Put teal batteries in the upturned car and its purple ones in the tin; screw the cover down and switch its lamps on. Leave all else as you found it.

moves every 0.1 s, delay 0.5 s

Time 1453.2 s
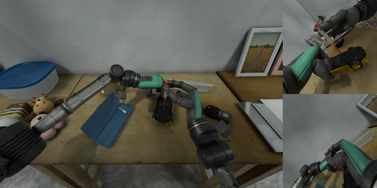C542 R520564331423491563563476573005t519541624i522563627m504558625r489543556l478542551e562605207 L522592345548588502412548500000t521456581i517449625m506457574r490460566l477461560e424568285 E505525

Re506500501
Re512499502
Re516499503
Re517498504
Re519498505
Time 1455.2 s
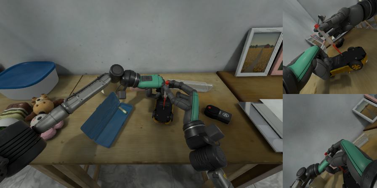C542 R520564331430491571571475566005t520542623i522563627m504559626r489543556l478542551e568604209 L522591345548588502412548500000t521456581i517449625m506457574r490460566l477461560e424568285 E505525

hold
hold
R500504502
Re505499502
R500505502499502500500e506499503
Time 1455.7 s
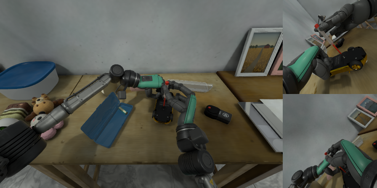C542 R519565330440492580579474556004t521543623i523564627m504560626r489543556l478542551e562605207 L522592345548588502412548500000t521456581i517449625m506457574r490460566l477461560e424568285 E505525

R500505502499504500500e502500503
R499505502498507501500e494501502
R498504501498509501500e490502502
R498504501498510501500e488501503
R499504501499510500500e489501504
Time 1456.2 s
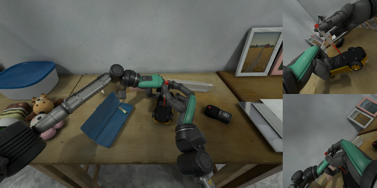C542 R519564330441491580579474556004t521543623i523564627m504560626r489543556l478542551e562605208 L522591345548588502412548500000t521456581i517449625m506457574r490460566l477461560e424568285 E505525

R499504502499509500500e493501505
R499504502499507501500e496501506
hold
hold
hold
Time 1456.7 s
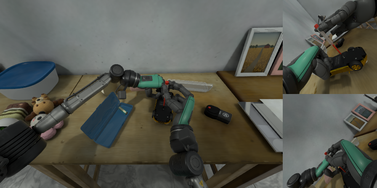C542 R519565330450492586585475546004t521543622i523565628m504560626r489543556l478542551e560605209 L522591345548588502412548500000t521456581i517449625m506457574r490460566l477461560e424568285 E505525

hold
R500502501e504500502 Li500499500
Rt498511496i499491498m501491496e507499505
R500501502e509499507
R499500502e509499507
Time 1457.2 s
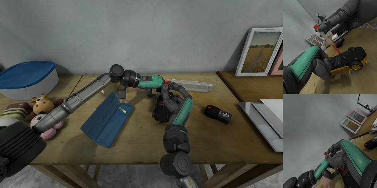C542 R519565331459492591589475538004t522543622i522564627m504560626r489543556l478542551e558606212 L522591345548588502412548500000t521456581i517449625m506457574r490460566l477461560e424568284 E505525

R500499501t497512495e509499507
R500498501e509499507
R500497501e508499507
R500496501e507498507
R500495501e504499505
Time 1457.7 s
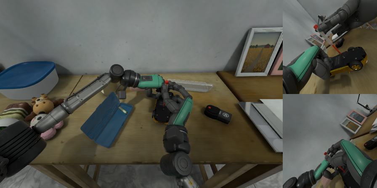C542 R519565331459492591589476538004t522543623i522564628m504560626r489543556l478542551e561605213 L522591345548588502412548500000t521456581i517449625m506457574r490460566l477461560e424568284 E505525

R500495501
R500495501
R501495501
R501497501
hold
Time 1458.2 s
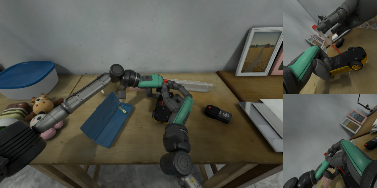C542 R519563330459492591589476538000t520548621i522559627m504554624r489543556l478542551e565605216 L522591345548588502412548500000t521456581i517449625m506457574r490460566l477461560e423568284 E505525

hold
L500501501500500500500
hold
Li499498500
hold
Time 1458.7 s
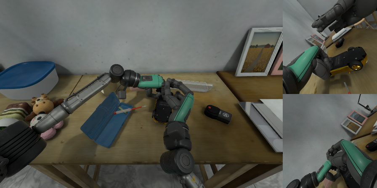C542 R519561330459492591589476538000t519550620i522559627m504551622r489543556l478542551e565605218 L522591345548588502412548500000t521456581i517449625m506457574r490460566l477461560e424568284 E505525

Li499497500
L500502500i499497500
Li499496500
L498496501
L496487502
